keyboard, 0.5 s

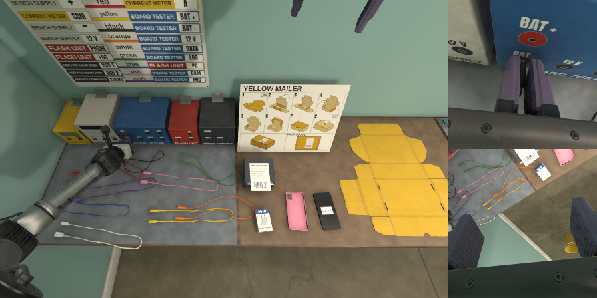R 172 181 354, 0 100 0, 90 0 -43, 94. L -423 759 446, 0 56 83, 100 0 1, 10. Base. Camera 822, 0 88 48, 100 0 0

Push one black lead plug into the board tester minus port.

L> f2 s3 x9
